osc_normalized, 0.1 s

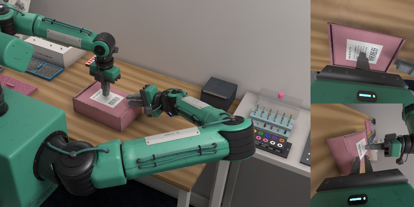R 555 -113 107, 5 94 -34, 2 34 94, 14. L 560 2 95, 0 0 -100, -5 -100 0, 0. Base. Camera -449 -711 993, 71 35 -61, 47 -88 4

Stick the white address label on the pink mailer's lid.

[-0.007, -0.108, 0.062, 0.000, 0.000, 0.000, 0.75, 0.001, -0.030, -0.040, 0.000, 0.000, 0.000, 0.99, 0.000, 0.000, 0.000]
